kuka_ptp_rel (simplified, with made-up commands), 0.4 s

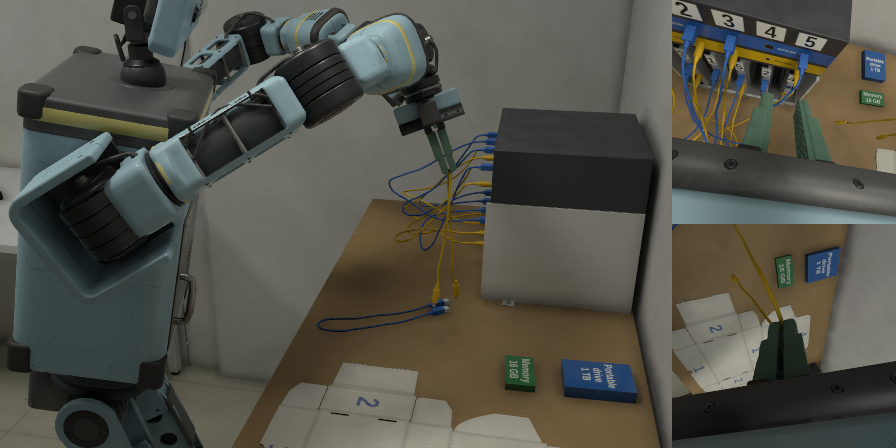R joints 132 -7 -108 63 102 -93 -18, 532 22 1203, 31 -29 -91, 93 -9 35, 3. L joints 139 61 -117 108 84 -51 35, 559 297 1210, 68 -21 -71, -29 -96 0, 22. Torso joints 500. Base. Camera 279 -1239 1632, 4 92 -39, 100 -5 -2

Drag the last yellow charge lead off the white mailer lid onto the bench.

R: PTP_REL {A1 -2.72, A2 0.78, A3 -0.93, A4 4.15, A5 -2.17, A6 2.52, A7 3.87}
R: GRIP(0.0)
